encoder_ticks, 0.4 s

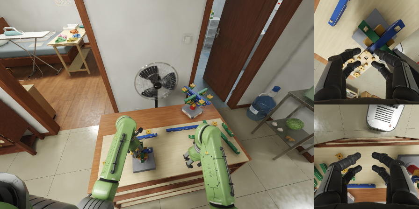R joints -7 -50 87 73 123 144 25, 379 -163 1017, -1 0 -100, -25 97 0, 25, tips 18 -20 147, 18 20 147, -18 21 147, -18 -21 146. L joints -5 -38 83 60 48 -132 110, 425 167 981, 0 0 -100, -55 -84 0, 30, tips 18 25 147, 18 -21 146, -18 -22 146, -18 21 146. Torso joints 831. Base. Head 5 45. Camera 113 7 1681, 71 6 -70, 8 -100 0
1973,1484,3037,2878,3451,3682,2335,25,18,-20,147,18,20,147,-18,21,147,-18,-21,146,1990,1616,2992,2726,2596,548,3302,30,18,25,147,18,-21,146,-18,-22,146,-18,21,146,831,0,0,2048,2099,2556

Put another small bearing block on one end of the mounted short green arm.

1977,1624,2993,2725,3535,3568,2483,25,18,-20,147,18,20,147,-18,21,147,-18,-21,147,2002,1650,3014,2719,2660,456,3354,32,18,24,147,18,-23,146,-18,-24,147,-18,23,146,831,0,0,2048,2099,2556
